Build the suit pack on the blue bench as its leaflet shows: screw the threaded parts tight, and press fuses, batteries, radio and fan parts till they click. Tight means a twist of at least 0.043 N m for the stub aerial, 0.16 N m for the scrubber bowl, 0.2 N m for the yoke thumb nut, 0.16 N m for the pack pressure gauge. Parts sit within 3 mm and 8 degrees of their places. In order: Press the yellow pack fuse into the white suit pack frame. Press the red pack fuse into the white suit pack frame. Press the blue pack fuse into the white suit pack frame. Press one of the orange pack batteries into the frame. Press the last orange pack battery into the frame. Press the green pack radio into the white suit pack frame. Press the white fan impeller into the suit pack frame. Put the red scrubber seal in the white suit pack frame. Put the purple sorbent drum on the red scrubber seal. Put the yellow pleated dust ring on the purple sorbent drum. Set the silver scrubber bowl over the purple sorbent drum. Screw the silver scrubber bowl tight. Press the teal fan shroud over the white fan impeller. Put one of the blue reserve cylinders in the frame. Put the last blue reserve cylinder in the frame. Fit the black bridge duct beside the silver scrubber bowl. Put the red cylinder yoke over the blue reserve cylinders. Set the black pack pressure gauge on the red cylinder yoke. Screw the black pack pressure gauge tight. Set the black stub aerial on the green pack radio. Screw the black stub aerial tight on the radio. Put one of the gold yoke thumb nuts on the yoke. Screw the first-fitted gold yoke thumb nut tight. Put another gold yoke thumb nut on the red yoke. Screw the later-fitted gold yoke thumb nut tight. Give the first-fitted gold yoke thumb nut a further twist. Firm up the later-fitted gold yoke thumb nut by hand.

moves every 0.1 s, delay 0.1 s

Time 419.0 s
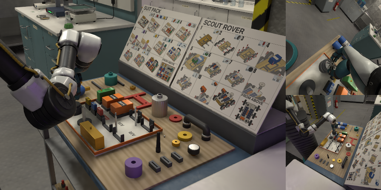C524 R435616505502600496426505567033t515522624i524570625m506569625r490543556l478542551e442583416

R499503499
R498503499
R499503499
R499503499
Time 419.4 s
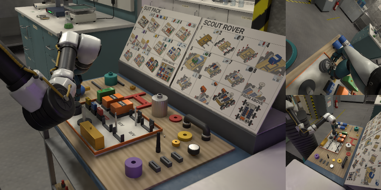C524 R435618506503600497426505567033t515522624i524570625m506569625r490543556l478542551e441584416

hold
R500502499
hold
hold
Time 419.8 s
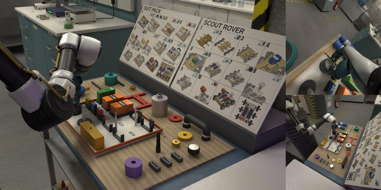C524 R435619506503600496426504567033t515522624i524570625m506569625r490543556l478542551e441584416

R499502499
R499506499
R500508499
R500508499
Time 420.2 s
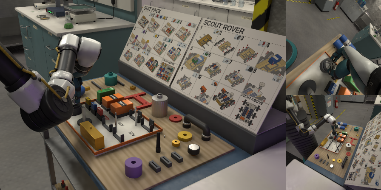C524 R435621506503600496426505567033t515522624i524570625m506569625r490543556l478542551e440584416

R499510499t504537486m500484494
R500512498
R500512498i498481495m499484494
hold
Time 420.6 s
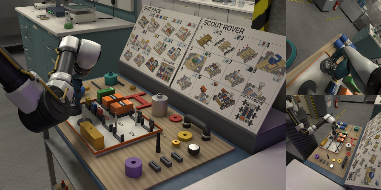C524 R435622506503600498426504567033t516521624i524569625m507568624r490543556l478542551e439585416

hold
R500506498
R500500498
R500498498
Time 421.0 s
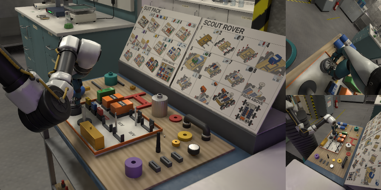C524 R435621506503600497426504567033t516521624i524569625m506568624r490543556l478542551e439585416

R500496498
hold
Ri497480494m500483493
R499496499
hold
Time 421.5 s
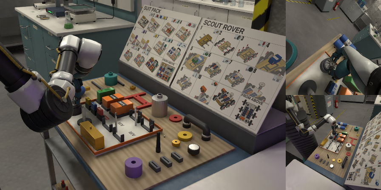C524 R435621506502600497426504567033t516522624i524570625m506568625r490543556l478542551e440584415

Rt502529491i498485496m499487495
Rt500510498i499495499m500495498
Rt500499500i500501500m500501500
Rt500497500i500503500m500503500
Rt500495500i500505500m500504500
Rt500490500i500511500m500511500r500498504l500499504
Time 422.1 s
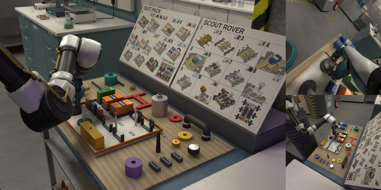C524 R435620506503600497426504567040t516518624i524574626m506572625r490543556l478542551e440584415

Rt500493500i500508500r500499503l500499503
R499499499t500497500i500504500m500506500r500498507l501498506
Rr500499504l500500503
Rr500500504l500500503
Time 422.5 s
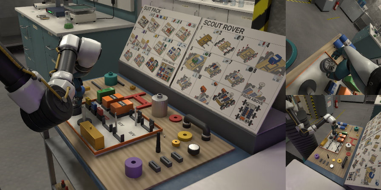C524 R435620506503600497426505567054t515512624i524582626m506581625r490541562l478540556e440584416

Rr500500502l500500502
R499496499r500500502
R499491499
R499485499r500500502l501500501
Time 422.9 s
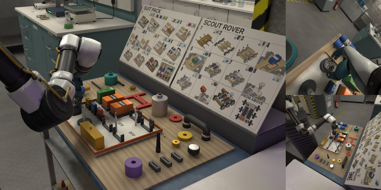C524 R435620506503600497426505567054t515512624i524581626m506581625r490541564l478540558e440584416

R499481499r500499501
R499486499r500499501
Rl500499501
R499498499
